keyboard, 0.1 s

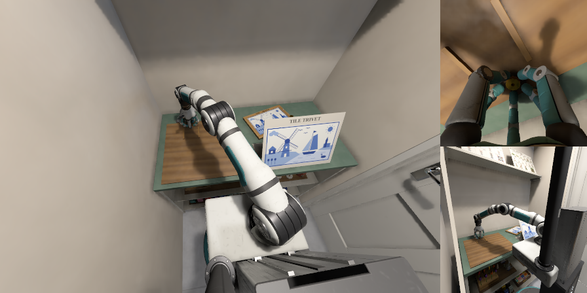R -203 753 693, 0 100 0, -17 0 99, 33, tips 0 -24 147, 24 -8 147, 14 19 147, -15 20 147, -25 -8 146. Base. Head -8 56. Camera 778, 0 83 56, 100 0 0

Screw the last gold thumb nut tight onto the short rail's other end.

> x9 thumb 0 1 0 index -1 1 0 ring 1 -1 0 little 1 0 0
